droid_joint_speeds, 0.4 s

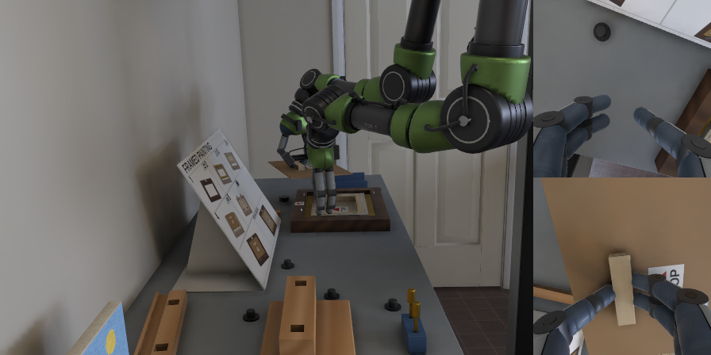R joints 51 8 87 38 -81 107, 421 -530 126, 0 0 -100, -94 -35 0, 13, tips 0 -15 144, 12 16 146, -12 16 146. L joints -47 -1 96 22 -61 145, 350 -122 120, 0 0 -100, 22 -98 0, 24, tips 0 21 145, 12 -20 147, -12 -20 146. Torso joints 835. Base. Camera 347 1017 476, 10 -96 -24, -99 -9 -6

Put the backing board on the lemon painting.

[0.00, 0.01, -0.01, 0.00, 0.00, 0.00, 1.00, 0.000, 0.000, 0.000, 0.000, 0.000, 0.000, 0.000, 0.000, 0.000, 0.00, 0.01, -0.01, 0.00, 0.00, 0.00, 0.80, 0.000, 0.000, 0.000, 0.000, 0.000, 0.000, 0.000, 0.000, 0.000, 0.000, -0.030, 0.189, 0.000]
